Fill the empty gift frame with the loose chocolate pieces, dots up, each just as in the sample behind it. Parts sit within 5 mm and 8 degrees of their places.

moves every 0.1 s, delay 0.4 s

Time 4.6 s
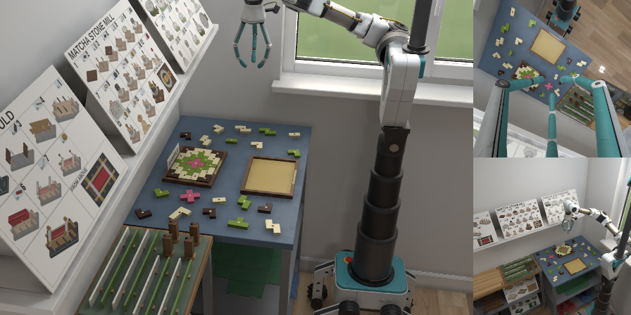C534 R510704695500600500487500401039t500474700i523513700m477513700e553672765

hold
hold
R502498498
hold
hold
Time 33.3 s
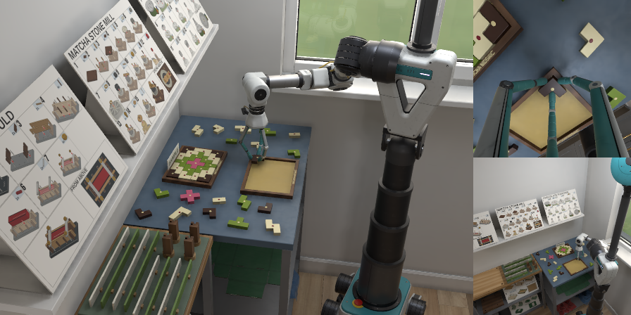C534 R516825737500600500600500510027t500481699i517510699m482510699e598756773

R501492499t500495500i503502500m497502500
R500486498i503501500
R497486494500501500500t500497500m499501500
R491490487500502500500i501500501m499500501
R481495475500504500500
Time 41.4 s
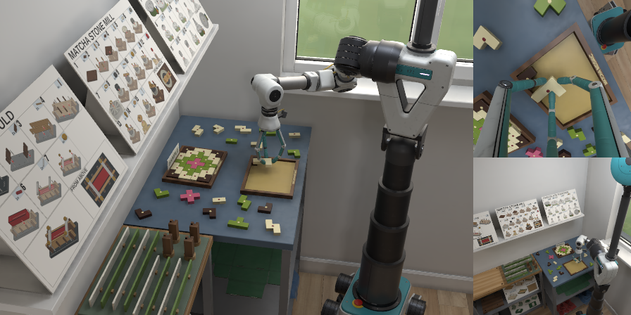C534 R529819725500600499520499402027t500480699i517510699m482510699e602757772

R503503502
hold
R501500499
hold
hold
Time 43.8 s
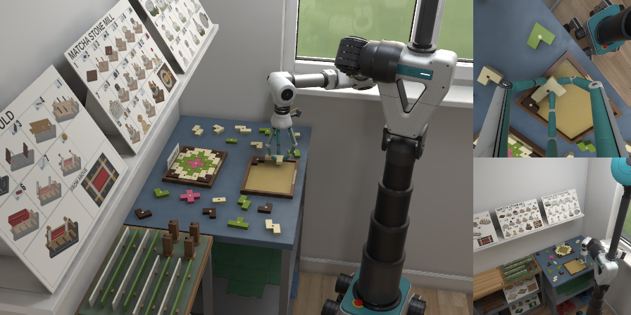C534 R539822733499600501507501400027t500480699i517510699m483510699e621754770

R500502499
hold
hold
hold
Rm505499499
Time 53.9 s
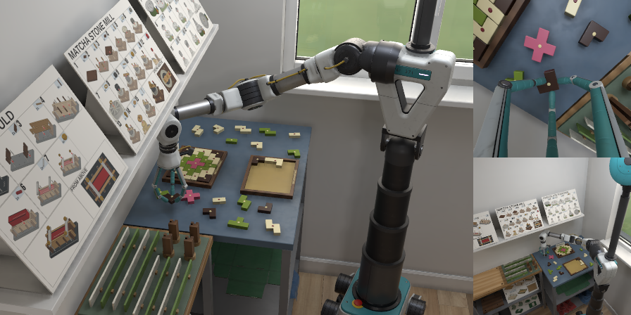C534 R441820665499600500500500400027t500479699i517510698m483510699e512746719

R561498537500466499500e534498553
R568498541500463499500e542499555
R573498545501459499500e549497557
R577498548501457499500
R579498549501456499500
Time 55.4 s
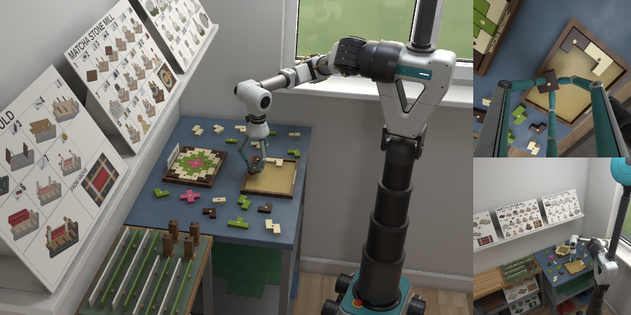C534 R518819711499600499600501494027t500479699i517510698m483510699e577749776

R551503529501471500500e580497474
R537505521501479500500e558501474
R521505512501487499500e533504483
R510504506
hold
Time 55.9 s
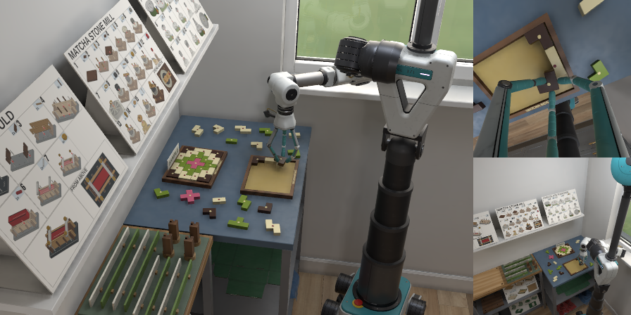C534 R544819727499600499591501542027t500479699i518510699m483510699e618750773

R501501500
hold
hold
Ri497499500m502496499
hold
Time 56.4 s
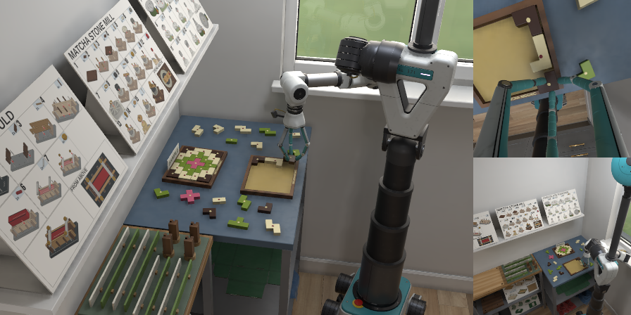C534 R551821731500600500583500555027t500480699i518510699m483510699e634751766

hold
hold
hold
R500500497
R499500496i499498499m503498499
hold
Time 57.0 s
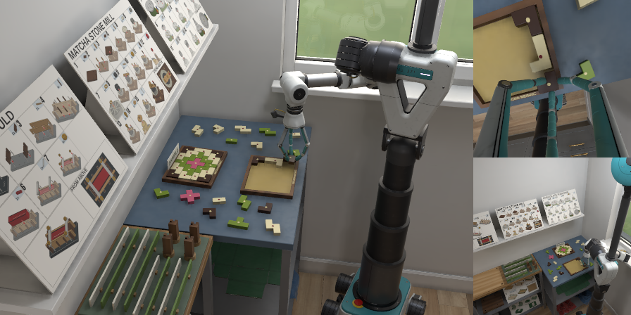C534 R551821731500600500583500555027t500479699i517510699m483509699e634751766

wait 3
R501501498500499501500
R501502498
R501503498
R501503499
R500505499500500501500
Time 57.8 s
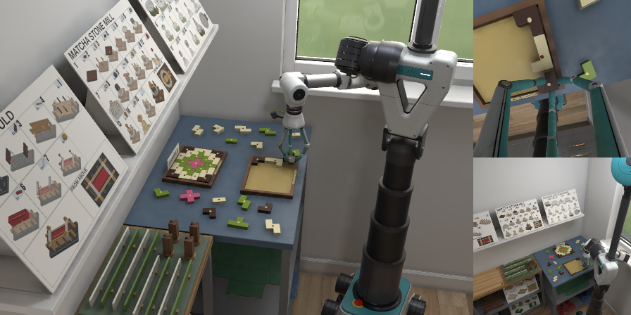C534 R551822731500600500583500555027t500480699i517510699m483510699e633751766

R500506499
R501505499
R501503499
R501501499500499500500
hold
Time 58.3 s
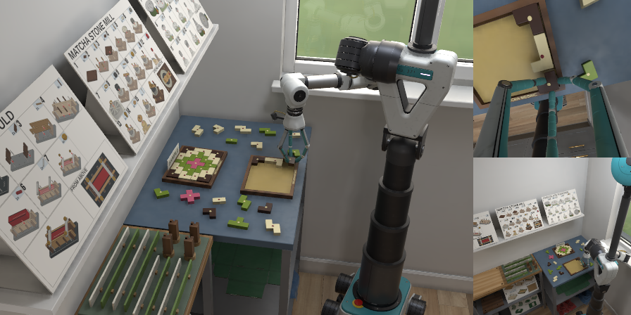C534 R551823731500600500583500556027t500480699i517510699m483510699e634751766

hold
hold
Rt500502499
Rt500501500i499500500m501499500
Rt500499500i501500500m499500500
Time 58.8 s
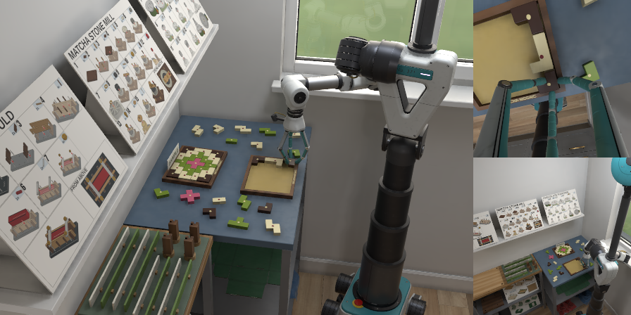C534 R551825731499600500583501556027t500480699i517510699m483510699e635751765

Rt500499500i501501500m499501500
Rt500498500i502501500m498501500
R500498499t500497500i503502500m498501500
R500492499t500497500i504502500m496502500
R499487498t500498500i503502500m496502500
R495487496501501500500t500498500
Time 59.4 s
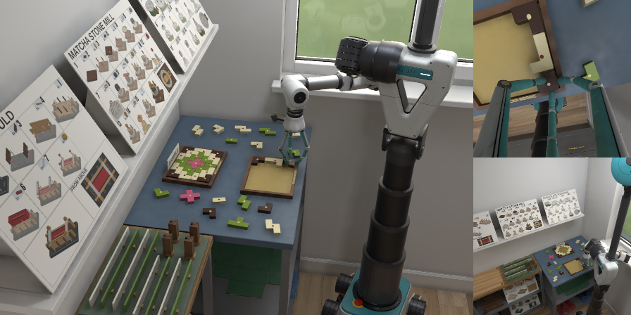C534 R551825731499600500582501557029t500478699i518510699m482510699e635751765

R487491493
R472495487500503500500
R456498482500505500500
R440499476500507500500e423537498
R429499471500508500500e410539492
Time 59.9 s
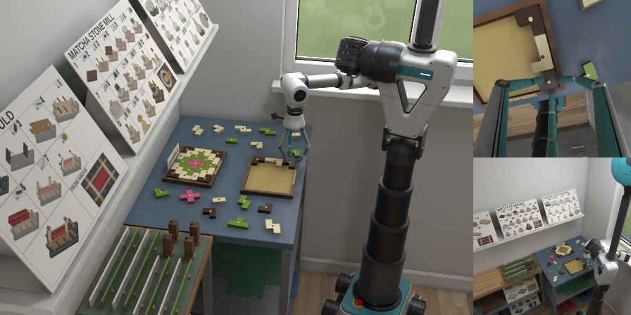C534 R550822731499600500582501557038t500475699i522513699m478513699e634751766

R422498468500509500500e401528494
R419498467501509500500e394509500
R419497467501509500500e393496500
R419498466501509500500e395485499
R419498466500509500500e402485489
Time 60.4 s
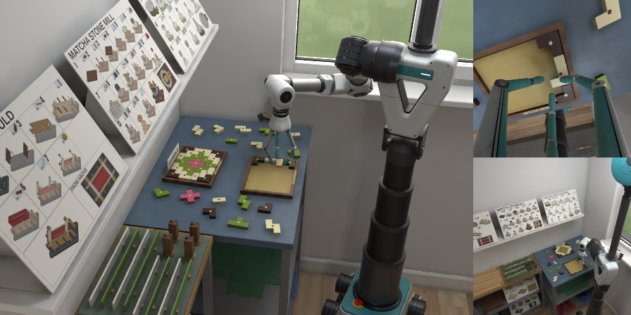C534 R534821724499600500586501551039t500474699i522513699m477513699e613761767

R419498466500509501500e406478486
R419498466500510501500e413481477
R419497466500510501500
R419497467500510501500
R419497467500509501500
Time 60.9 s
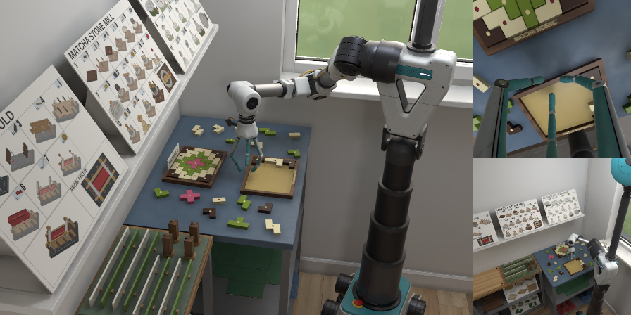C534 R506821714500600500591500542039t500474699i522513699m477513699e574761766

R419497467500509501500
R421497468500509501500e438485446
R430497473500508502500e448486449
R442497478500507502500
R453497482500506502500
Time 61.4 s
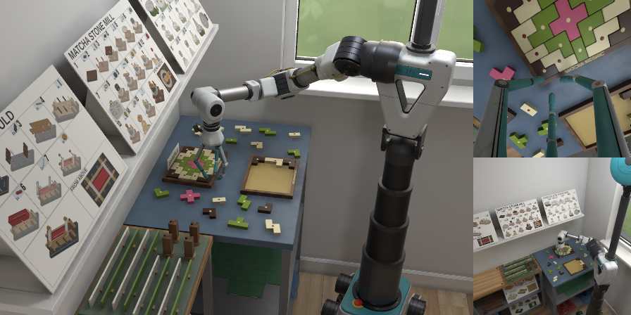C534 R472821700501600501596499529039t500474699i522513699m477513699e542755755

R458498484499505501500
R455499482499505501500
R451501480500505501500
R456504482500505501500e469480447
R467507486500504501500e476483455
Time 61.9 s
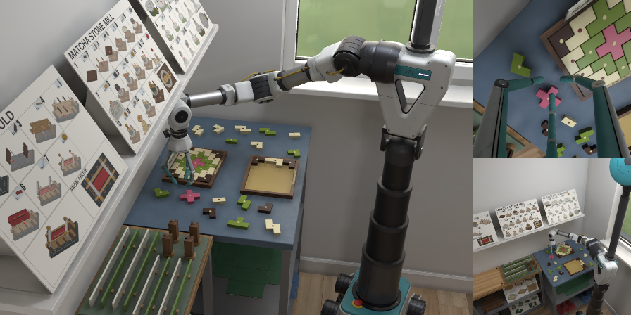C534 R446821690501600501598499519039t500474699i522513699m477513699e522750737

R481508493
R492506498
R498503500
hold
hold
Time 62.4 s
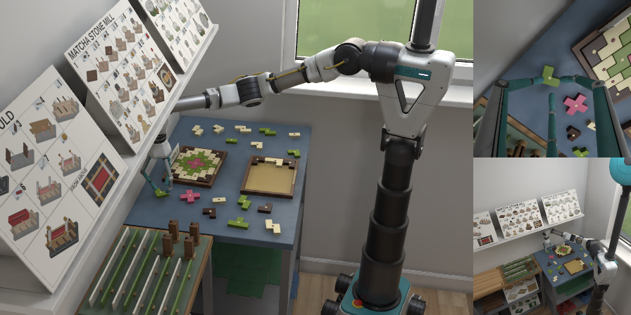C534 R428823684502600500599498513039t500474699i522513699m477513699e511744720

R502498501500500501500
hold
hold
hold
hold
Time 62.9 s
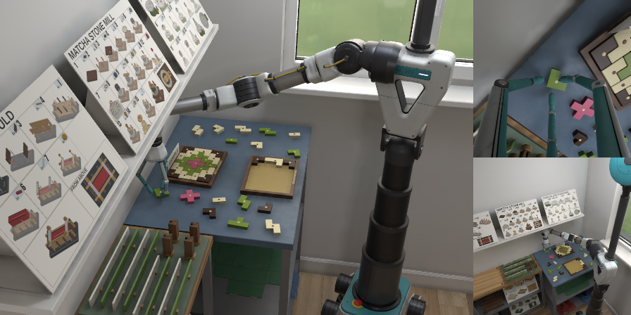C534 R426825683501600500599499512039t500474699i522513699m477513699e509743717

hold
R503498501
R504497502
R505497503
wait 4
R503503500
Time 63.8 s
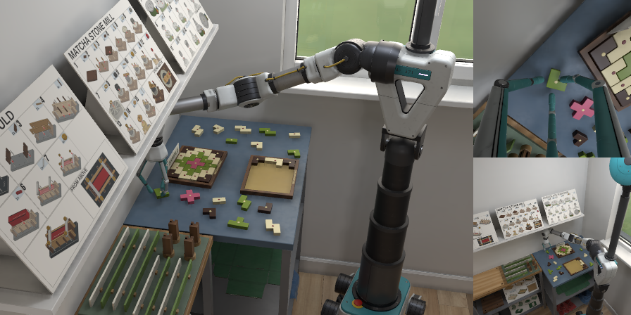C534 R426825683500600500599500512039t500474699i522513699m477513699e510743718

R504508500
R504511499
R503510500
R502506500
hold
hold
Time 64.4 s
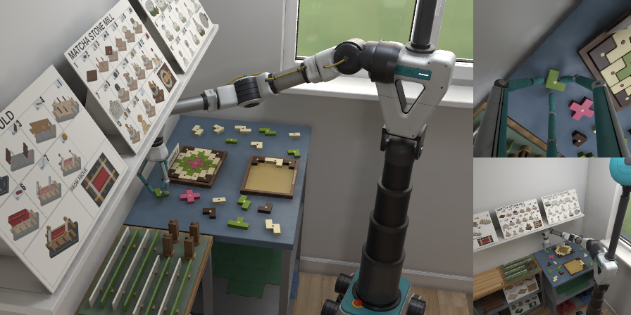C534 R426826683500600500599500512039t500474699i522513699m477513699e510743718

R503499501
hold
hold
Rt500501500i498499500m502499500
Rt500504500i496498500m504498500
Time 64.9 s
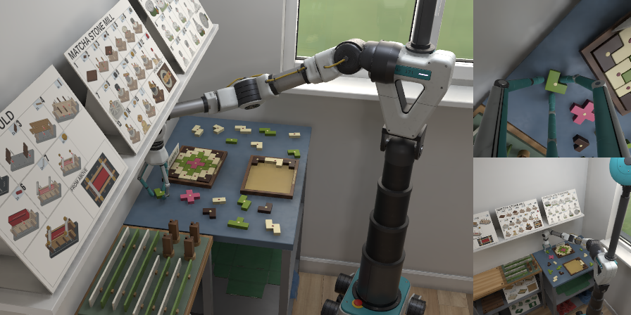C534 R426829683500600500599500512039t500474699i522513699m477513699e510744717

Rm504498500
Rt500504500i496498500m504498500
Rt500504500i497498500m503498500
hold
Rt500501500i496498499m504498499
hold
R502496500t500503499i495497498m505497498
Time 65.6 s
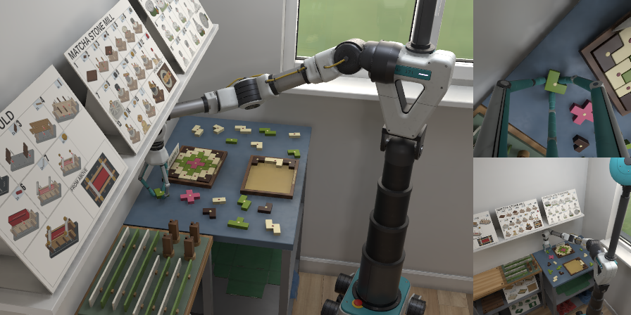C534 R426829683500600500599500512030t500478699i518511699m482511699e510744717

R502487500i496498499m505498499
R503477501500501500500i496498499
R509473503
R517474506500503500500
R528481509500504500500
R536487511500505500500e517507535
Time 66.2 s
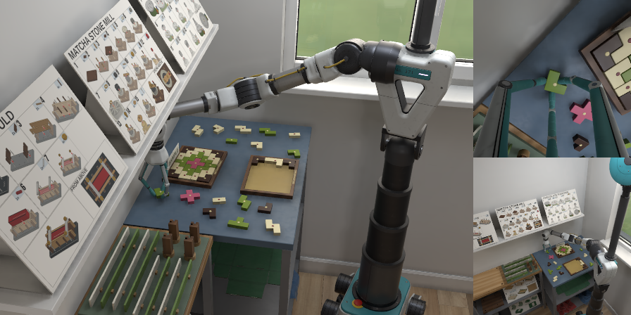C534 R426828683500600500599500512027t500480699i517510699m483510699e510744717

R544492513500506500500e522511539
R550495515500507499500e527513540
R556496517500508499500e532515542
R563497520500509499500
R572498523500510499500
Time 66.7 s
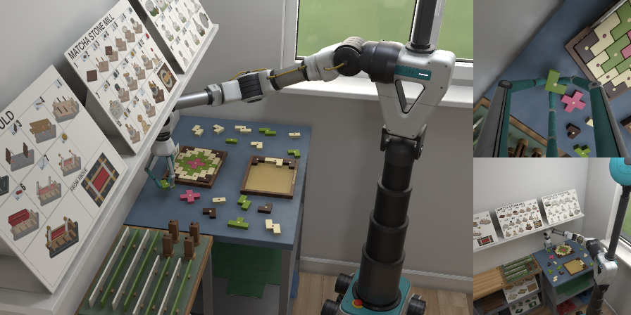C534 R434821685499600500600501508027t500480699i517510699m483510700e513743727

R582498526500512499500
R588497528500513499500e563523547
R591497529500513499500e569522544
R592497529500513499500
R592498529500513499500
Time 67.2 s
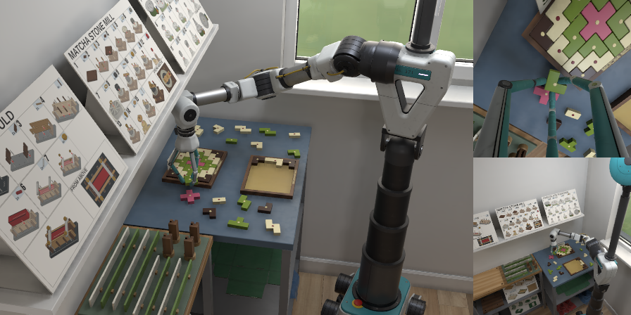C534 R456820691499600500600501497027t500480699i517510699m483510700e526749744

R593499529500513499500
R592499529500514499500
R592499528501514499500
R591498528501513499500e590498522
R585499525501512499500
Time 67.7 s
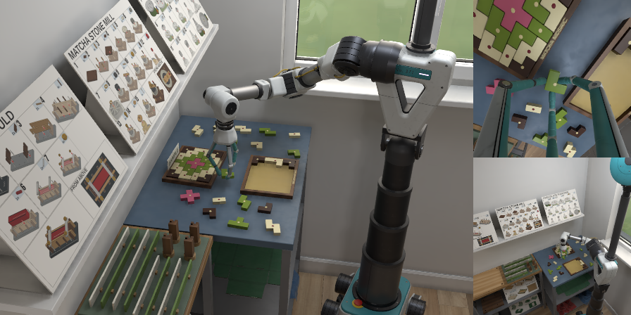C534 R486820701499600500598501481027t500480699i517510699m483510700e553757761

R576500523500511499500
R559502517500509499500
R542504512500506499500
R524505506
R512504502500502499500
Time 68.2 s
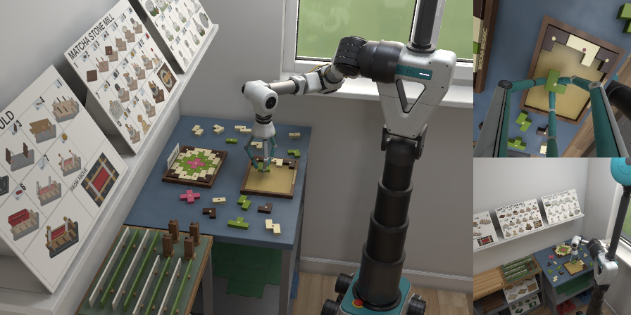C534 R524820712499600500593501463027t500480699i517510699m483510700e587758771

Ri495498499m504497499
R502501499
hold
hold
hold
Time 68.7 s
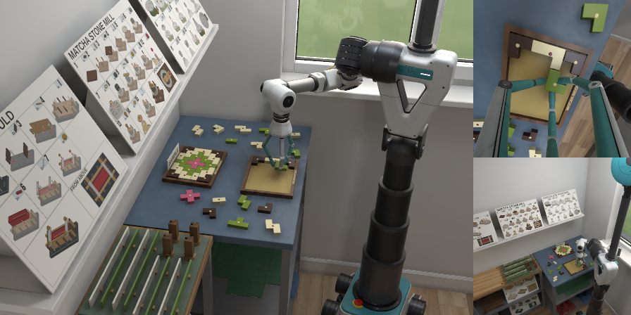C534 R537822716500600500590500457027t500480699i517510699m483510700e607755773

hold
hold
R500499498
R499500497
hold
R499500497
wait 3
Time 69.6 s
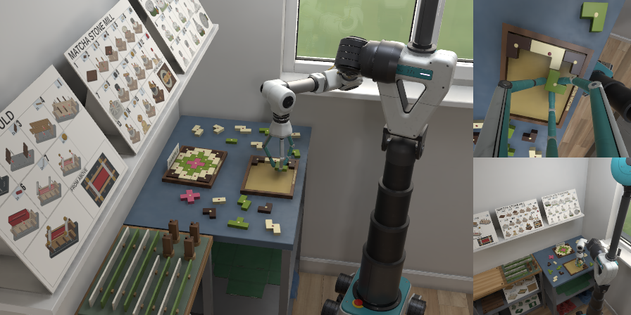C534 R537822716500600500590500457027t500480699i517510699m483509700e607755773

R501500499501498499500t500502500i496497499m505498498
R501500498501496499500
R501501498501496499500
R500502498
R500505499
R500507499500499500500
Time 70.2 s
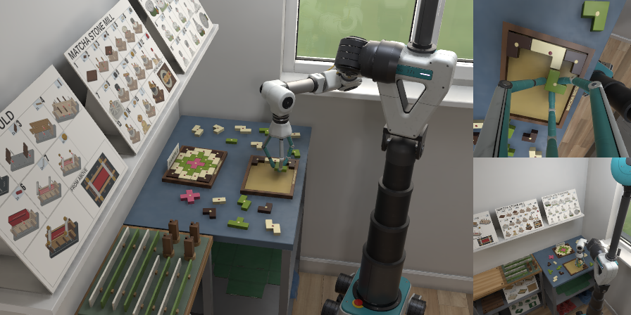C534 R537822716500600500590500457027t500479699i517510699m483509699e606756772

R501509499
R501509499
R501507500
R501504501
hold
